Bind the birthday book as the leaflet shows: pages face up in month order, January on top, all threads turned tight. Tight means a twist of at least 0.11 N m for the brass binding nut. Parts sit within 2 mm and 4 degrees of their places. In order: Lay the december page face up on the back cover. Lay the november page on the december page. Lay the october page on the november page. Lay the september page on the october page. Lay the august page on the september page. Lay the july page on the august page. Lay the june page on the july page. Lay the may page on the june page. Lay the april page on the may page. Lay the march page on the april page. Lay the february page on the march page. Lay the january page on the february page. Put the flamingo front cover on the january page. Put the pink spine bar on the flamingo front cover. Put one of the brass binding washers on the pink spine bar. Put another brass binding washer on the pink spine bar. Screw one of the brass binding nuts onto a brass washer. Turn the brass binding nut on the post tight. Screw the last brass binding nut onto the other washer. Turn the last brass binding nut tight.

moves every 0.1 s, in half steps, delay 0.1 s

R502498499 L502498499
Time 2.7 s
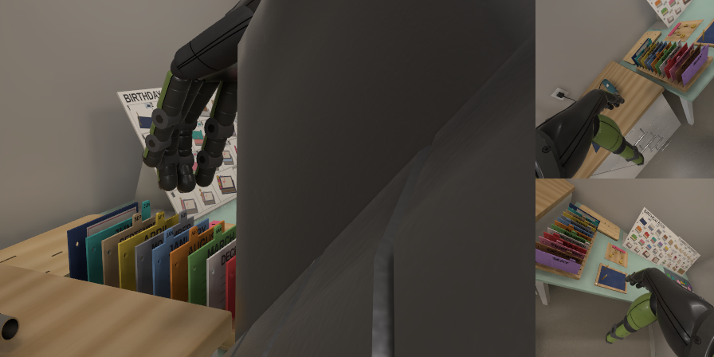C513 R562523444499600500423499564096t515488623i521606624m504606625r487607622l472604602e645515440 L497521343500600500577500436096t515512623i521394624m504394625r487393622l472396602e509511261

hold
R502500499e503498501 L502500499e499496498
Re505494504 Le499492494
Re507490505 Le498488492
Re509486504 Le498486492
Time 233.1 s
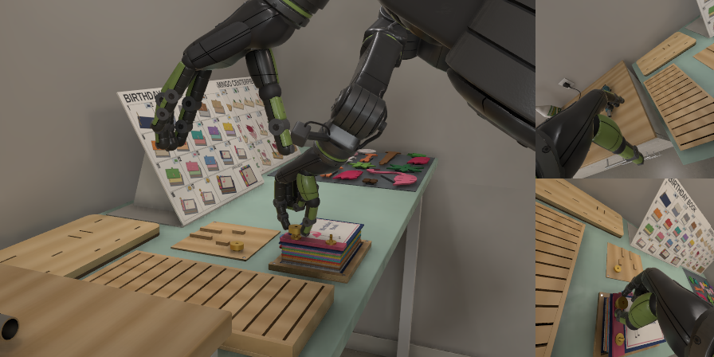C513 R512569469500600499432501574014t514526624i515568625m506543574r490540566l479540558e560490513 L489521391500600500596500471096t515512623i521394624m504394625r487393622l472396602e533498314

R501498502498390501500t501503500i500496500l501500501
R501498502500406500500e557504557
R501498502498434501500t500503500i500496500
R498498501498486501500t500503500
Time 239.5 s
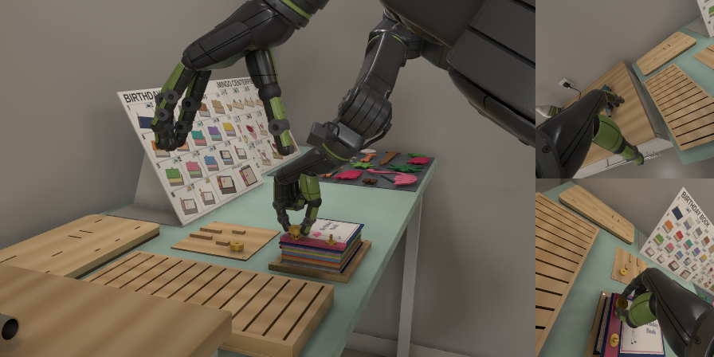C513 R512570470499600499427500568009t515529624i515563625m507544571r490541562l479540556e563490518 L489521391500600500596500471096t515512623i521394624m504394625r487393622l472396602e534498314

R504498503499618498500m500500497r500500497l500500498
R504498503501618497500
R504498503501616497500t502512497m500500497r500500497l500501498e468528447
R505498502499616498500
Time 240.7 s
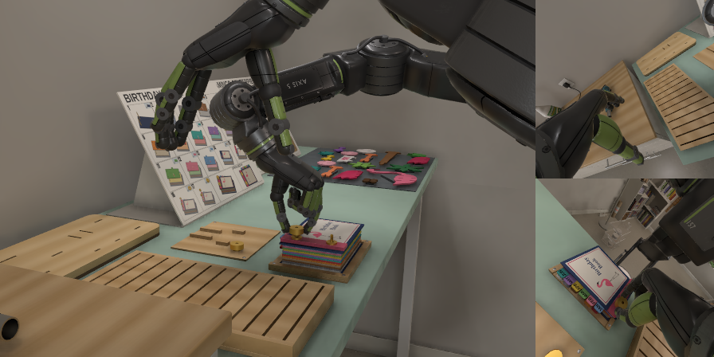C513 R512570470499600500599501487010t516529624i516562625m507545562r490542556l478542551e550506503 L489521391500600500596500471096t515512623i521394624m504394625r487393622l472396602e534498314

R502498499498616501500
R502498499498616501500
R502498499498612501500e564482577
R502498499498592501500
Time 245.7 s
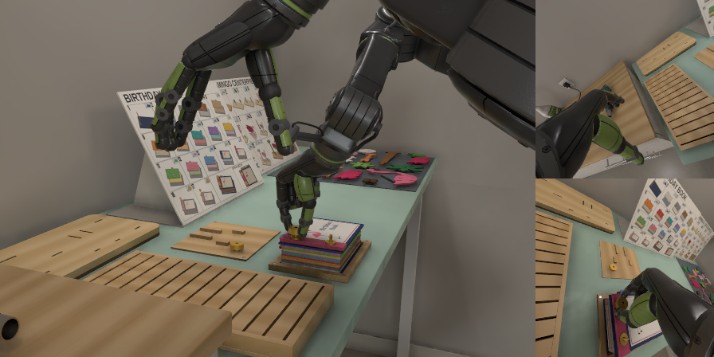C513 R511570470499600499453500588010t514529624i516562625m507545563r490543556l478542551e558491511 L489521391500600500596500471096t515512623i521394624m504394625r487393622l472396602e533498314

R504498503499616498500t503512497
R504498503499616498500
R504498503499616498500e478530464
R504498503500616500500
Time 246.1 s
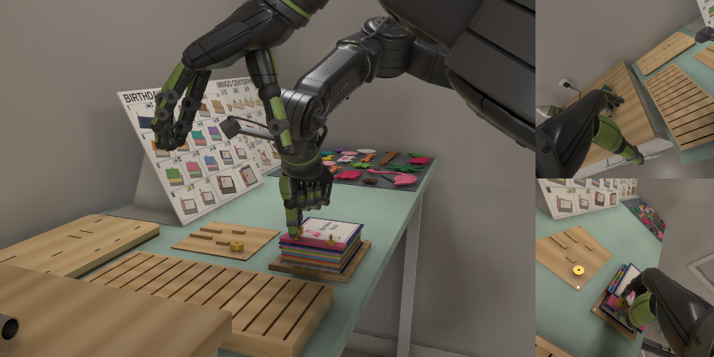C513 R512570470499600499538501593010t515529624i516562625m507545563r490543556l478542551e551498500 L489521391500600500596500471096t515512623i521394624m504394625r487393622l472396602e533498314

R504498500500616500500
R504498500497616499500
R503498501497616499500
R503498501500616500500
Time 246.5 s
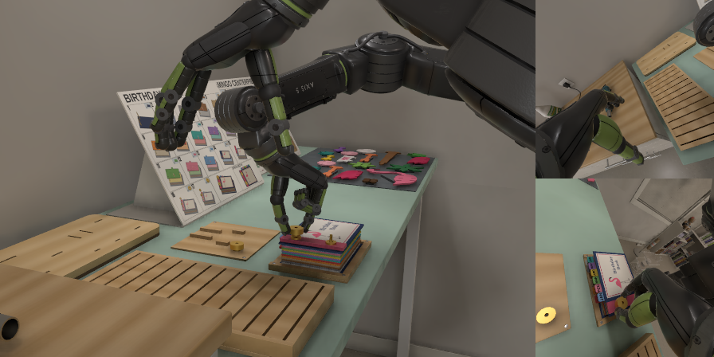C513 R512570470499600499595501530010t516529624i516562625m507545563r490543556l478542551e548504498 L489521391500600500596500471096t515512623i521394624m504394625r487393622l472396602e533498314

R504498500500614500500
R503498501498616501500e534502568
R502498499498616501500
R502498499500616500500
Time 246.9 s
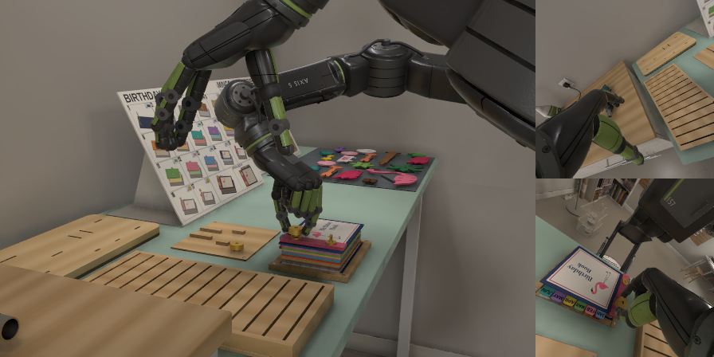C513 R512570470499600499590501456010t516529624i516562625m507545563r490543556l478542551e553507509 L489521391500600500596500471096t515512623i521394624m504394625r487393622l472396602e534498314

R502498499498616501500
R502498499498604501500
R503498501498580501500
Rt500506499i500495499
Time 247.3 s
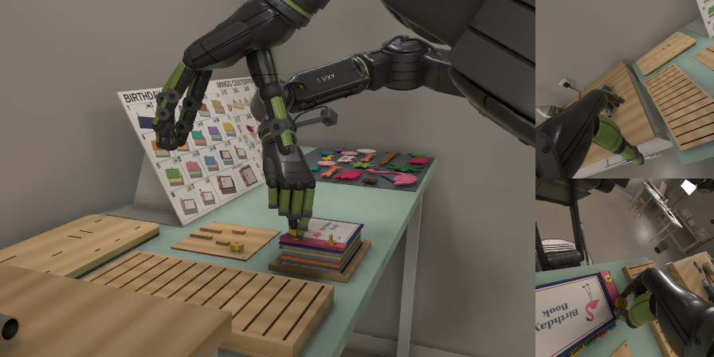C513 R512570470499600500520500402010t516529624i516562625m507545563r490543556l478542551e565505525 L489521391500600500596500471096t515512623i521394624m504394625r487393622l472396602e534498313

R502498499501484502500t501500500i500499500
R502498499501438502500t500498500i500502500e460510461
R503498501500406500500t500496500i500503500
R503498501500390500500
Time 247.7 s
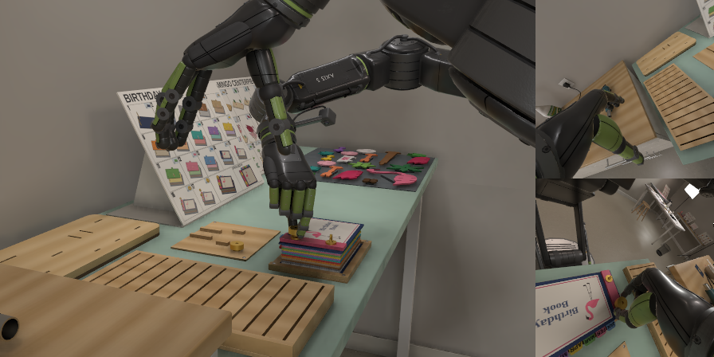C513 R512570470498600500531500405012t517528625i516564626m507545563r490543556l478542551e565505525 L489521391500600500596500471096t515512623i521394624m504394625r487393622l472396602e534498314

R504500503500382500500t500499500
R504498503501382502500i500502500m500499502r500499501l500499501
R504498503503384501500t500501500m500499505r500500503
R504498503503384501500t499500500m500499506r500499504l500499503e468484431
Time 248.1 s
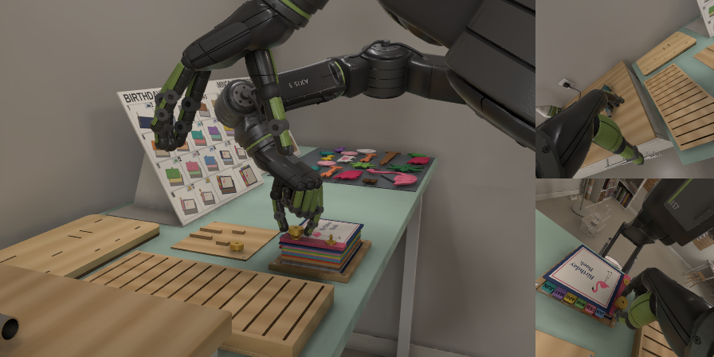C513 R512570470498600498595501470015t516525624i516567626m507545564r490543557l478541552e553508509 L489521391500600500596500471096t515512623i521394624m504394625r487393622l472396602e534498314

R502498503503382501500t499500500m500500506r500499503l501497504
R501496502503382501500m499501504r500497504l501498505
R501496502503382501500m499500502r500498504l500500503e498456471
R501498502503384501500m500500502r500498503l500501503
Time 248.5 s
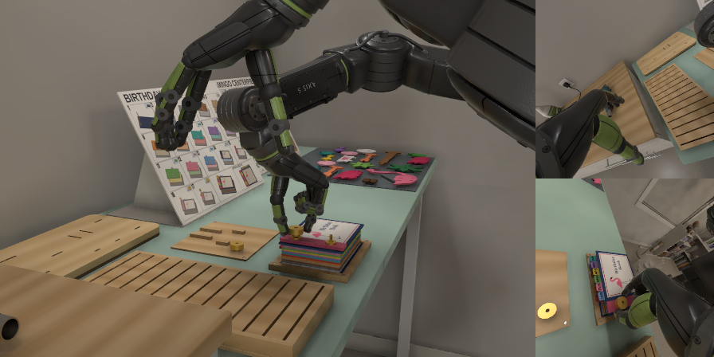C513 R512570470499600498584502555016t515526624i516568626m506545570r490540562l478539557e549504498 L489521391500600500596500471096t515512623i521394624m504394625r487393622l472396602e534498314

R501498502503386501500m500500502r500500502l501500502
R501498502500384500500m500500502r500500502l501500501e518462520
R501498502500384500500m500500502l501500501e522470536
R500496500500384500500l500500501
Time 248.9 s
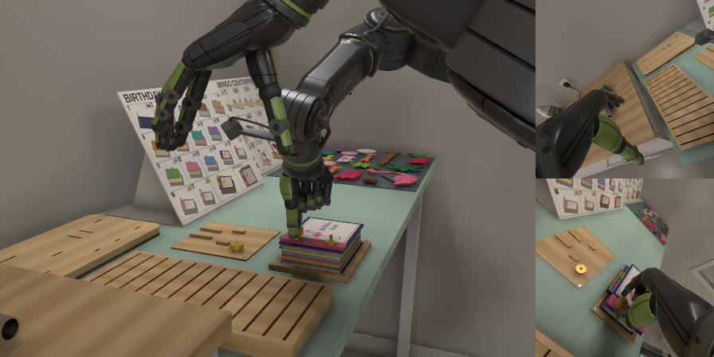C513 R512570470499600499522501597016t515526624i516568626m506544572r490540565l479539559e551494499 L489521391500600500596500471096t515512623i521394624m504394625r487393622l472396602e533498314

R502498499501386502500m500499501
R502498499501386502500
R502498499500386500500
R502496499498386501500
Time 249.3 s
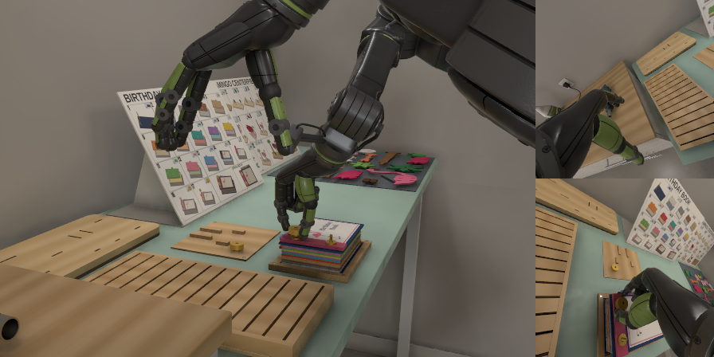C513 R511570470500600499431500572015t515526624i516568626m506543574r490540566l479539560e559489511 L489521391500600500596500471096t515512623i521394624m504394625r487393622l472396602e533498314

R503498501498384501500
R501498502499398503500t500505500i500494500e564504565
R502498503499422503500
Rt500502500i500493500
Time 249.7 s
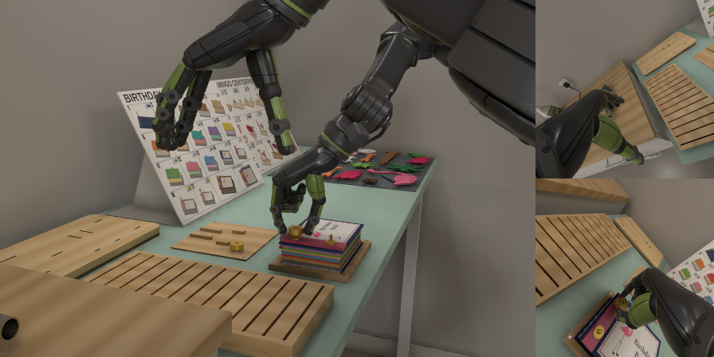C513 R512570469500600500400500508014t515526624i516567626m506543574r490540566l479539560e573490527 L489521391500600500596500471096t515512623i521394624m504394625r487393622l472396602e534498314

R499498503498514501500i500497499
R498500501499562498500t500506499i501493498l500500499
R499498503499596498500t500511497i501490497m500500497r500500498l500500497e442494441
R501498502500612500500t501514496i501488496r500500497l501500497
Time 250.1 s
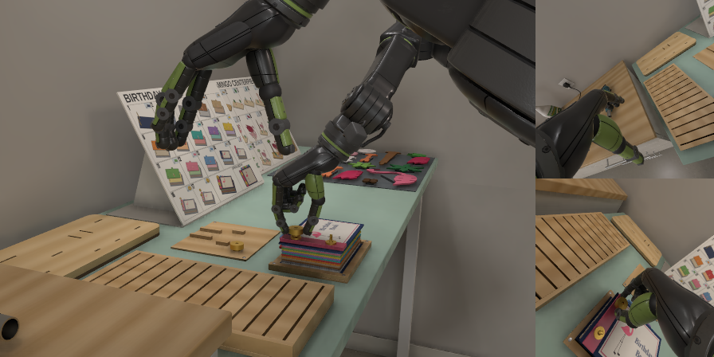C513 R512570469500600499402500521010t515527625i516563626m506543574r490540566l478539559e572490527 L489521391500600500596500471096t515512623i521394624m504394625r487393622l472396602e534498314

R501498502500618500500m500500497r500500497
R502498503500618500500i502488496m500500497r500500497l501501498
R502498503502618499500t502513497m500500497r500500497l501500498e447512422
R504498503501618497500m500500497r500500497l500500498
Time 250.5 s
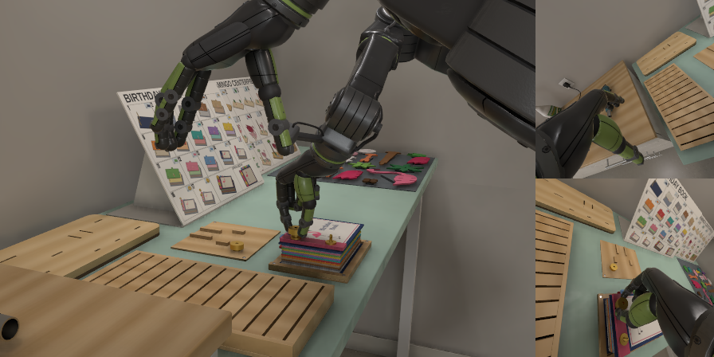C513 R511570470499600499452501588009t514528624i516562625m506544570r490540562l479540556e559491511 L489521391500600500596500471096t515512623i521394624m504394625r487393622l472396602e533498314

R504498503499618498500m500500497r500500497l500500498
R504498503499618498500
R505498502500616500500t503513497m500500497r500501498l500501498
R505498502500616500500
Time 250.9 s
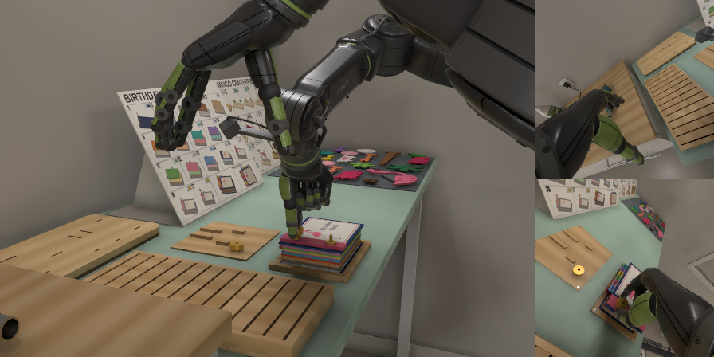C513 R512570470499600498528502596009t514528624i516562625m506544566r490540559l479540554e551497500 L489521391500600500596500471096t515512623i521394624m504394625r487393622l472396602e533498314

R504498500499614498500
R504498500499616498500m500501498r499501499l500501498
R503498501500616500500e503524517
R503498501500614500500
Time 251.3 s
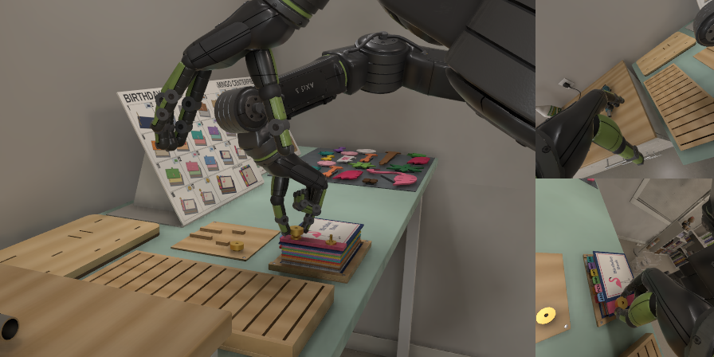C513 R512570470499600499595501530010t516529625i516562625m507544564r490541557l478541551e548504498 L489521391500600500596500471096t515512623i521394624m504394625r487393622l472396602e533498314

R504498500500616500500r500501499
R503498501500616500500
R503498501498616501500e543494577
R502498499498616501500r500502499
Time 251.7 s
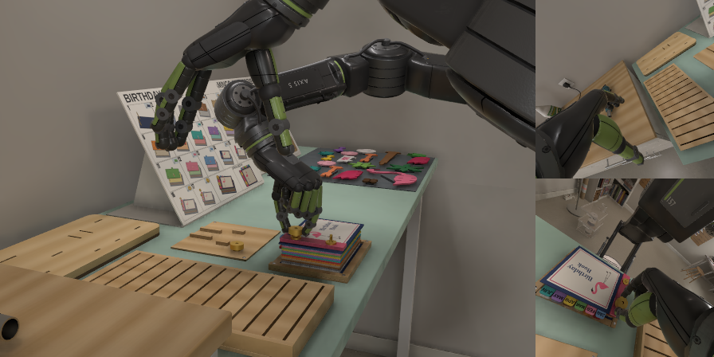C513 R512570470499600500585501447010t516529625i516562625m507545563r490542556l478542551e553507508 L489521391500600500596500471096t515512623i521394624m504394625r487393622l472396602e534498314

R502498499500616500500
R502498499498602501500
R503498501498580501500
R503498501498550501500
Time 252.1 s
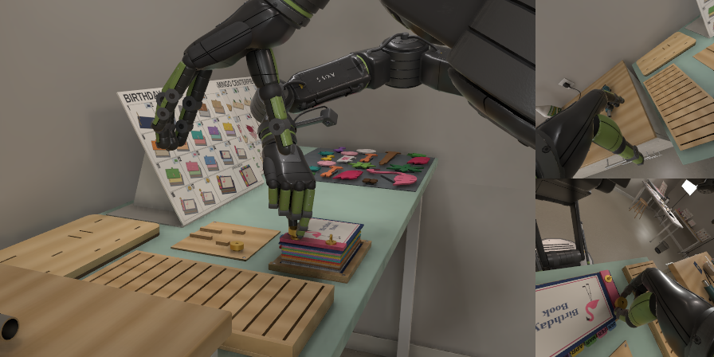C513 R512570470499600500521500402010t516529625i516562625m507545563r490543556l478542551e565504525 L489521391500600500596500471096t515512623i521394624m504394625r487393622l472396602e534498314

R502498499498522501500
hold
hold
Rt501510498i501491498
Rt500503499i500497499
